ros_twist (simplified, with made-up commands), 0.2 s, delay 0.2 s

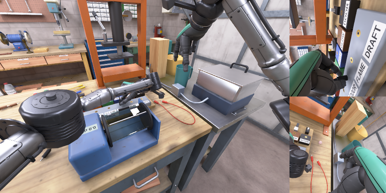R 563 -164 285, 0 0 -100, 100 0 0, 72, tips 15 -12 123, 15 106 124, 6 44 74, -10 40 66, -22 39 59. L 635 84 68, -16 70 -69, -97 -26 -3, 4, tips 17 -33 125, 16 -58 127, 7 -45 63, -11 -43 56, -22 -42 51. Base. Head -3 27. Camera 147 -6 416, 83 -5 -55, -6 -100 1

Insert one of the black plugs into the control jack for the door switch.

right_twist: {linear: {x: 0.000, y: 0.000, z: 0.000}, angular: {x: 0.00, y: 0.00, z: 0.00}}
right_gripper: {position: 0.072}
right_thumb: {thumb_x: 0.000, thumb_y: 0.000, thumb_z: 0.000}
right_index: {index_x: 0.000, index_y: 0.000, index_z: 0.000}
right_middle: {middle_x: 0.000, middle_y: 0.000, middle_z: 0.000}
right_ring: {ring_x: 0.000, ring_y: 0.000, ring_z: 0.000}
right_little: {little_x: 0.000, little_y: 0.000, little_z: 0.000}
left_twist: {linear: {x: -0.003, y: -0.032, z: 0.120}, angular: {x: -0.06, y: 0.01, z: -0.02}}
left_gripper: {position: 0.014}
left_thumb: {thumb_x: -0.008, thumb_y: 0.011, thumb_z: -0.003}
left_index: {index_x: -0.001, index_y: -0.017, index_z: -0.003}
left_middle: {middle_x: 0.000, middle_y: 0.003, middle_z: 0.023}
left_ring: {ring_x: -0.001, ring_y: 0.004, ring_z: 0.018}
left_little: {little_x: -0.001, little_y: 0.009, little_z: 0.012}
cmd_vel: {linear: {x: 0.000, y: 0.000}, angular: {z: 0.00}}
head: {pan: 0.00, tilt: 0.00}
